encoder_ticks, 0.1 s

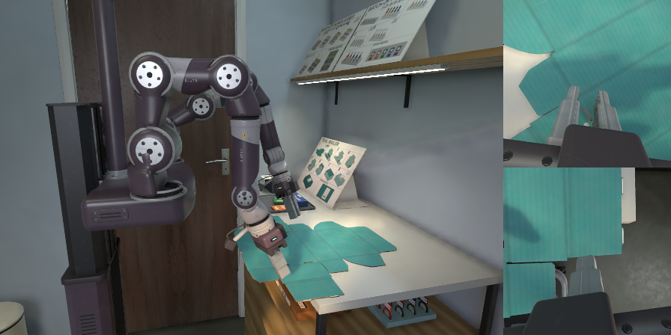R joints 10 3 75 101 5 -25 -27, 355 -252 931, 40 -11 -91, 15 -97 19, 0. L joints -7 58 -8 114 -80 -16 51, 502 70 953, 26 -31 -91, -64 -77 8, 21. Torso joints 827. Base. Camera 115 -953 1363, 22 95 -22, 98 -22 0
2167,2087,2905,3200,2108,1767,1746,0,1964,2710,1958,3348,1139,1864,2624,21,827,0,0,2048

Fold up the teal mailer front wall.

2305,2074,2944,3247,1794,1689,2050,0,1921,2739,1946,3307,979,1814,2680,25,827,0,0,2048
